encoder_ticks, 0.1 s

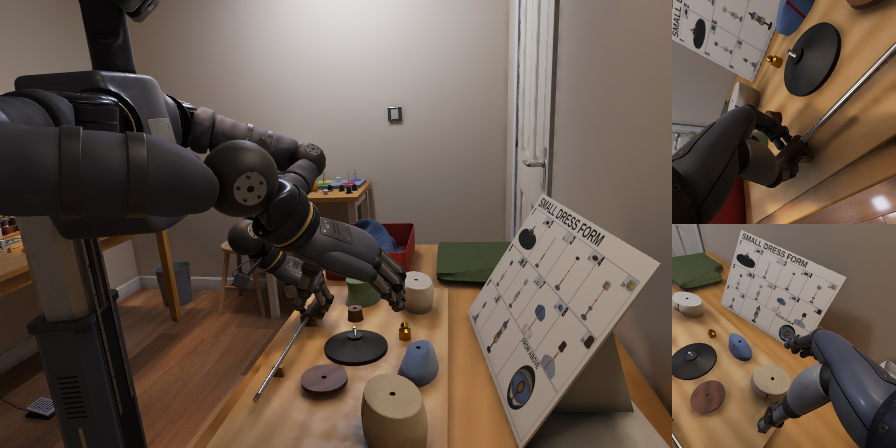R joints 80 99 -91 124 -86 37 -157, 417 -342 1038, -3 40 -91, 100 9 0, 96, tips 15 -12 123, 21 106 124, 4 106 125, -13 107 122, -28 104 102. L joints 70 12 -123 120 21 -100 99, 356 49 840, 11 36 -93, -96 29 0, 24, tips 15 -27 125, 24 -67 126, 7 -65 125, -10 -40 66, -21 -39 60. Torso joints 761. Base. Camera 394 -878 1270, 3 97 -25, 100 -5 -8
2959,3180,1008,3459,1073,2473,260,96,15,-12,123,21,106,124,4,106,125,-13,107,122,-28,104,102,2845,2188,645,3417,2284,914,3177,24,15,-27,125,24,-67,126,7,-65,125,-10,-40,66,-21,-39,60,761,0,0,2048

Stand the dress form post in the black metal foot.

2959,3180,1008,3459,1073,2473,260,96,15,-12,123,21,106,124,4,106,125,-13,107,122,-28,104,102,2845,2188,645,3417,2284,915,3177,17,16,-36,122,24,-63,125,6,-65,124,-10,-40,65,-21,-39,59,761,0,0,2048
